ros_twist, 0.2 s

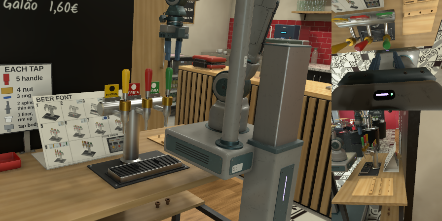R 277 108 459, 0 0 -100, -2 -100 0, 36. Base. Camera -740 994 581, 74 -63 -24, -64 -77 6

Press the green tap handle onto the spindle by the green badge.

twist: {linear: {x: -0.167, y: 0.002, z: 0.095}, angular: {x: 0.00, y: -0.01, z: 0.00}}
gripper: {position: 0.076}
cmd_vel: {linear: {x: 0.000, y: 0.000}, angular: {z: 0.00}}
